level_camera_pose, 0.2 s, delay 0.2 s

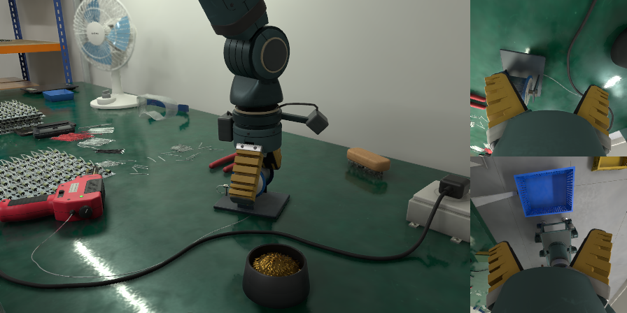R -206 34 -223, 0 100 0, -71 0 -71, 87. L 32 234 544, 2 100 5, -38 6 -92, 87. Camera 1048, 0 33 94, 100 1 0
R449509194500600500429500429087 L508559386502600505462506408087

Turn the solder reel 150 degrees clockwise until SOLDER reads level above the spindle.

R449508194 L508558386502600504463505407087
